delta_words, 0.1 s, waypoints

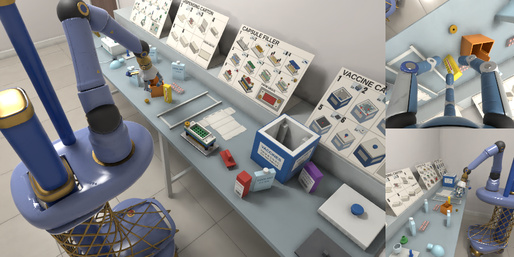R -206 762 1107, 6 95 31, 30 -31 90, 39, tips 0 -27 147, 24 13 146, -24 14 147. Base. Camera 906, 0 69 72, 100 0 0

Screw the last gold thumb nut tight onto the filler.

R left 42 down 33 away 31 tipnear 13 ccw 12 tipleft 1 open 1t500499500i500500500m501500500 B500500500
